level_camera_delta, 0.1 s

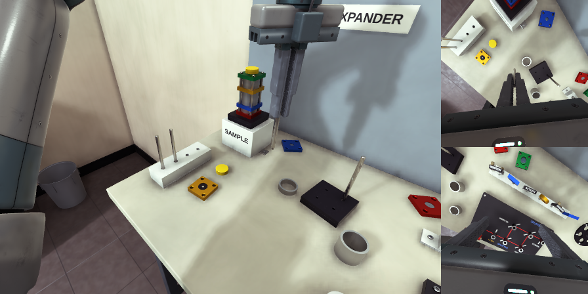R 465 157 52, 0 100 0, 92 0 -39, 128. L 112 173 374, 0 100 0, 97 0 24, 7. Base. Head 23 35. Camera 396, 0 57 82, 100 0 0

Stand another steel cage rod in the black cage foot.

R500500500 L560500469500475499493 B500500500
